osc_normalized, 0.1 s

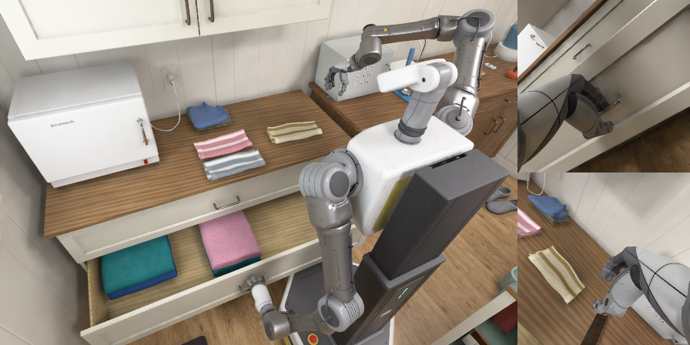R 583 -180 698, 0 0 -100, 98 21 0, 49, tips 13 18 134, 25 83 135, 7 83 135, -11 84 131. L 160 369 82, 58 0 -81, -81 0 -58, 25, tips 15 -29 134, 25 -72 136, 6 -70 135, -11 -73 132. Base. Camera -358 633 1375, 63 -31 -71, -42 -91 3

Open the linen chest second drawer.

[0.000, 0.000, 0.000, 0.000, 0.000, 0.000, 0.07, 0.000, 0.000, 0.000, 0.000, 0.000, 0.000, 0.000, 0.000, 0.000, 0.000, 0.000, 0.000, -0.011, -0.001, 0.011, 0.000, 0.000, 0.000, 0.45, 0.000, 0.000, 0.000, 0.000, 0.000, 0.000, 0.000, 0.000, 0.000, 0.000, 0.000, 0.000, 0.000, 0.000, 0.000]
